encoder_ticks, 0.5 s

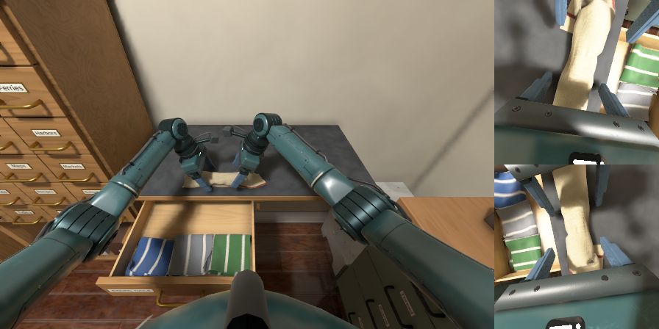R joints 58 -1 -43 51 56 -82 -57, 585 38 914, 4 44 -90, 100 1 5, 86. L joints 52 14 -33 58 53 -90 -70, 595 129 886, 5 -35 -94, -100 1 -6, 88. Torso joints 445. Base. Head 0 42. Camera 113 0 1379, 74 0 -67, 0 -100 0
2712,2035,1553,2631,2684,1111,1398,86,2640,2202,1668,2705,2646,1026,1251,88,445,0,0,2048,2049,2527

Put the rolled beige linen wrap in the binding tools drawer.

2716,1989,1545,2546,2674,1157,1374,86,2637,2224,1671,2708,2648,1020,1235,88,445,0,0,2048,2048,2527
